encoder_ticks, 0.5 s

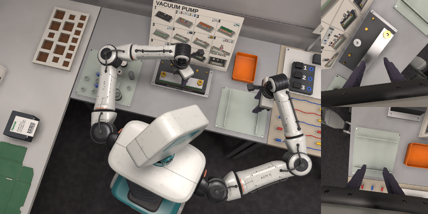R joints 103 49 -86 90 99 -104 120, 490 -277 982, 0 0 -100, 98 22 0, 56. L joints 99 27 -81 95 99 -102 -143, 452 93 974, 1 0 -100, -54 -84 0, 62. Torso joints 292. Base. Camera -69 -76 2267, 26 14 -96, 45 -89 -1
3217,2602,1072,3074,3174,867,3414,56,3176,2351,1127,3129,3176,889,422,62,292,0,0,2048

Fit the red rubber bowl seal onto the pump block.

3217,2602,1072,3075,3173,868,3415,56,3167,2613,1138,3337,3204,877,540,62,293,0,0,2048
